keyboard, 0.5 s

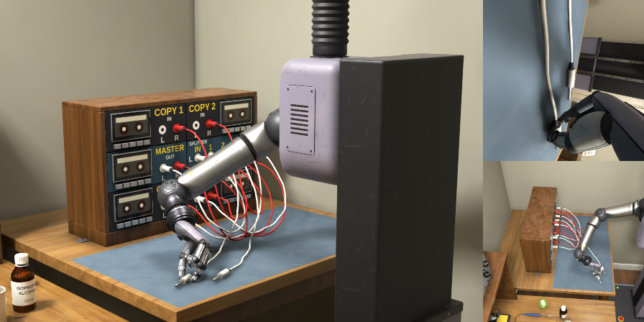R -114 522 1454, -30 73 -62, 90 0 -44, 3, tips 12 30 105, 12 54 107, 5 36 62, -8 34 56. Base. Camera 1334, 0 19 98, 100 0 0

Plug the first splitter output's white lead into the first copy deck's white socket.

> r1 x3 thumb 3 24 -13 index 5 -23 -14 middle 0 0 -2 ring 0 0 -3
